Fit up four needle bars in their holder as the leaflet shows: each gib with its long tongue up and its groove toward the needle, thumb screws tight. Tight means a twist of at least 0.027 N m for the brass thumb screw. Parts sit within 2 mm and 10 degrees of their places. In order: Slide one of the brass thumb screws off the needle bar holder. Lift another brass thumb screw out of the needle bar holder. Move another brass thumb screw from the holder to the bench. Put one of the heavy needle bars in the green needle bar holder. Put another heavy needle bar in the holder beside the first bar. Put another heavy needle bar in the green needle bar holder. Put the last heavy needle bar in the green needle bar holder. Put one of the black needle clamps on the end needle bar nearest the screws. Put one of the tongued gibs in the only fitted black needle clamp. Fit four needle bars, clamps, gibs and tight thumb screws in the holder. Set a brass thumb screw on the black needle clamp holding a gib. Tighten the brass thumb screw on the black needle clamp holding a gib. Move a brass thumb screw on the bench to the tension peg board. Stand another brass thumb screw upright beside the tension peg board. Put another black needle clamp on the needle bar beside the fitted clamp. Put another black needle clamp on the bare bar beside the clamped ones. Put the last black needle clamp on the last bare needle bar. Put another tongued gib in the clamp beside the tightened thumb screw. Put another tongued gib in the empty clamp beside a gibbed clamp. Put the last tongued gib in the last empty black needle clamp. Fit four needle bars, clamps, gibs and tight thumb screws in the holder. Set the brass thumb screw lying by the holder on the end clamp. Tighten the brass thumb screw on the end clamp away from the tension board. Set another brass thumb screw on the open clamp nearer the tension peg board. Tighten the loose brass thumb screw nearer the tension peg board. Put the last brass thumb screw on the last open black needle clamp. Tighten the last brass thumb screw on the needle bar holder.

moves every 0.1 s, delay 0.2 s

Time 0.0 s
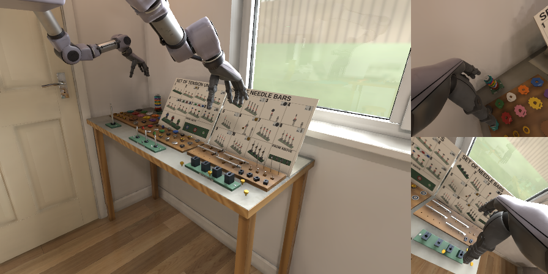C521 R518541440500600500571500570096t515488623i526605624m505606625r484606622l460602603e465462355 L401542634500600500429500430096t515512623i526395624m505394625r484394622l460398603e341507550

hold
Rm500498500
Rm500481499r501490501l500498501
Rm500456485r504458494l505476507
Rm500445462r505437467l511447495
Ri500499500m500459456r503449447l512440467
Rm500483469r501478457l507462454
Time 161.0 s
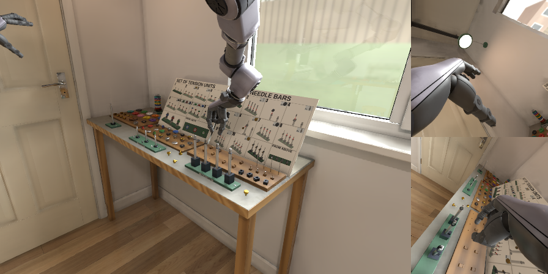C521 R514569454496600503438496578009t515529624i522564625m505543574r489540566l473537560e515473374 L340495483528537589475592469096t515512623i526395624m505394625r484394622l460398603e308477357

hold
R500501500 L500501500
R500507500e500507500 L500507500e500507500
R500516500e500516500 L500516500e500516500
R500523500e499524500 L500523500e501523500
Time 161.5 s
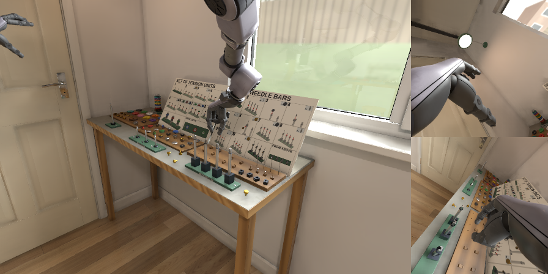C521 R514570454496600503438496578009t515529624i522564625m505543574r489540566l473537560e515474374 L340495483528537589475592469096t515512623i526395624m505394625r484394622l460398603e308477358

R500525500e497526501 L500525500e503524501
R500526500e496527501 L500526500e503524501
R500522500e499523500 L500522500e501522500
R500516500e504515499 L500516500e497519499
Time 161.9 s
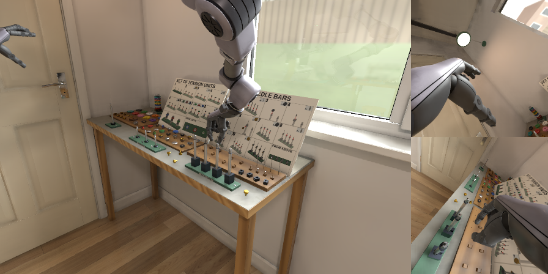C521 R514580454496600503438496578009t515529624i522564625m505543574r489540566l473537560e514482374 L340505483528537589475592469096t515512623i526395624m505394625r484394622l460398603e308485358

R500507500e506506499 L500507500e496511499
hold
hold
hold
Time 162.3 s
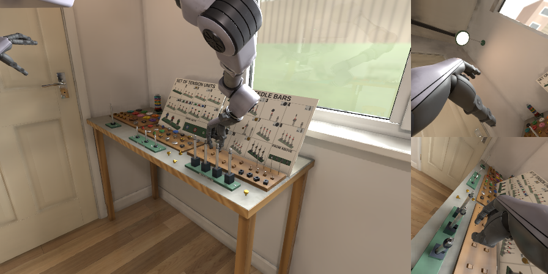C521 R514585454496600503438496578009t515529624i522564625m505543574r489540566l473537560e515489374 L340510483528537589475592470096t515512623i526395624m505394625r484394622l460398603e308493358

hold
R505499504500502500500t500497500i500503500
R511497508500504500500
R518494511500510500500t500497500
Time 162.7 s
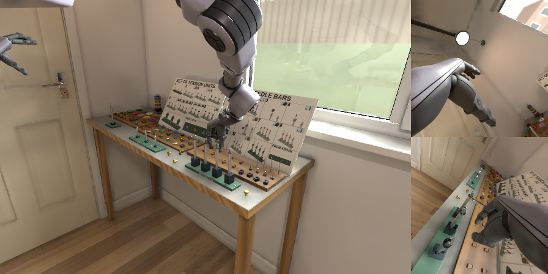C521 R514585454496600503438496578009t515529624i522564625m505543574r489540566l473537560e515489374 L340510483528537589475592469096t515512623i526395624m505394625r484394622l460398603e308493358

R523492512500517500500
R529493510500525500500
R532494506499531499500
R532495500499533499500
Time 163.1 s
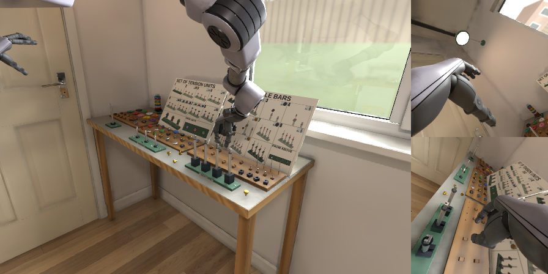C521 R523582459497600503454496588014t515526624i522566625m505543574r489540566l473537560e517487375 L340510483528537589475592469096t515512623i526395624m505394625r484394622l460398603e307493358

R528496496500533499500
R527498492501533500500
R524500489501532500500
R523502486500531499500
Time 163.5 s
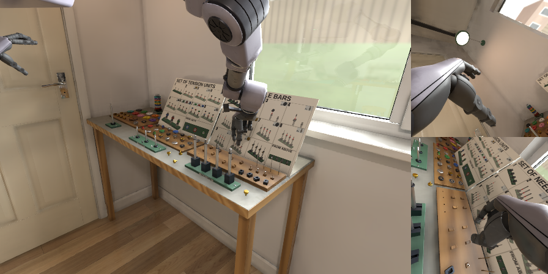C521 R536580458498600502499498600014t515526624i522567625m505543574r489540566l473537560e517485372 L340510483528537589475592469096t515512623i526395624m505394625r484394622l460398603e307493358

R521504482500532499500
R520505480500533499500
R518507476500534499500
R517509473500536499500
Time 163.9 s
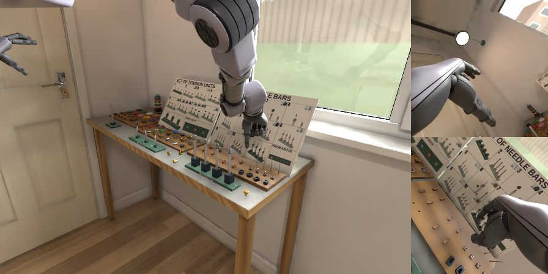C521 R545581452499600503543498590014t515526624i522567625m505543574r489540566l473537560e512487366 L339510483528537589475592469096t515512623i526395624m505394625r484394622l460398603e307493358

R513511470500538499500
R508513470500537499500
R501517469500533499500
R495520469500528500500
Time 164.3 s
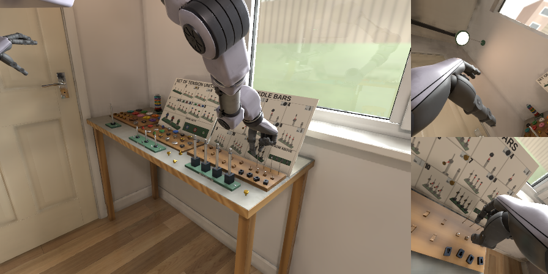C521 R551584440501600502582498557014t515526624i522567625m505543574r489540566l473537560e507490362 L340510483528537589475592469096t515512623i526395624m505394625r484394622l460398603e307493358

R493520473499520500500
R493519479499512500500
R495515487499506500500
R497511494
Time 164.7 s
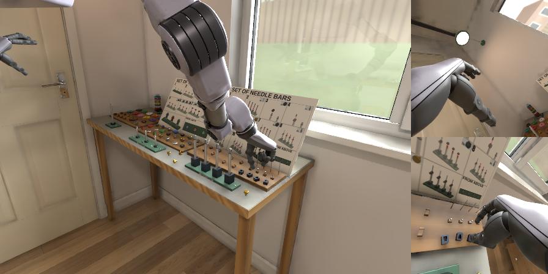C521 R550592428502600501597497524014t515526624i522567625m505543574r489540566l473537560e499497360 L339510483528537589475592469096t515512623i526395624m505394625r484394622l460398603e308493358

R499505499
R499502500500500500500
R500500500
hold
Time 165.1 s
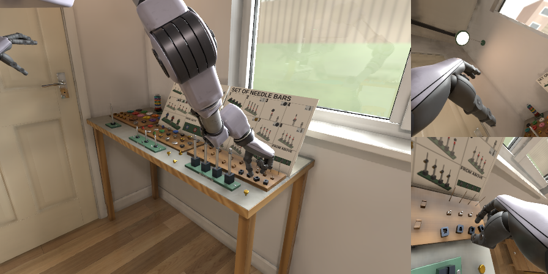C521 R548596426502600501598498521014t515526624i522567625m505543574r489540566l473537560e494501360 L340510483528537589475592469096t515512623i526395624m505394625r484394622l460398603e308493358

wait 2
R500502500
R500504500
R500507500
R500509500
R500509501
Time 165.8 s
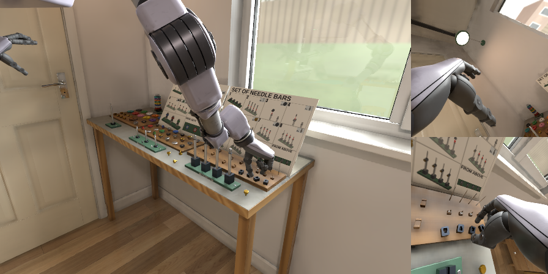C521 R548597426502600501598498521014t515526624i522567625m505543574r489540566l473537560e494502361 L340510483528537589475592469096t515512623i526395624m505394625r484394622l460398603e307493358

R500507501
R500505500
hold
hold
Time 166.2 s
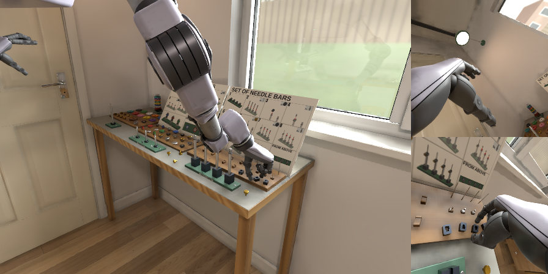C521 R548601426502600501598498521014t515526624i522567625m505543574r489540566l473537560e492504363 L339510483528537589475592469096t515512623i526395624m505394625r484394622l460398603e307493358

R500501500
hold
hold
Rt500502500
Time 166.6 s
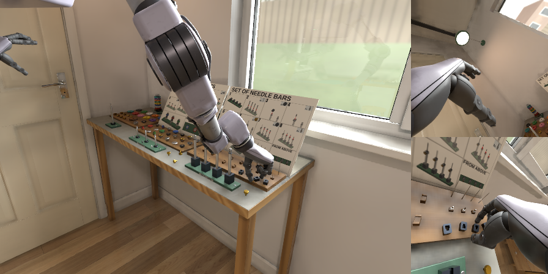C521 R548601426502600501598498521014t515526624i522567625m505543574r489540566l473537560e491505363 L340510483528537589475592469096t515512623i526395624m505394625r484394622l460398603e307493358

Rt500505500i500497500
Rt500505500
Rt500505500i500497500
Rt500499500i500497500
Ri499497501
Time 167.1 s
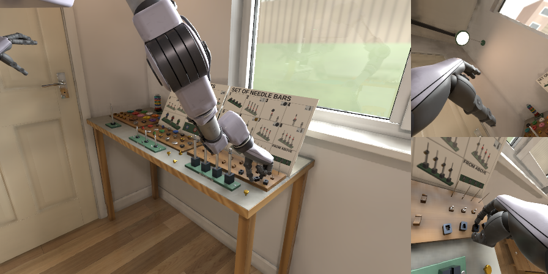C521 R548601426502600501598498521009t515530624i522564625m505543574r489540566l473537560e491505363 L339510483528537589475592469096t515512623i526395624m505394625r484394622l460398603e307493358

Rt501504499i500499500l500500499
Rt501510498i500494498m500500498r500500498l500500498
Rt501513497i499492497m500500497r500500497l500500497
Rt501508499i500496499m500500497
Rt502508498i500496499m500500497r500500497l500500497
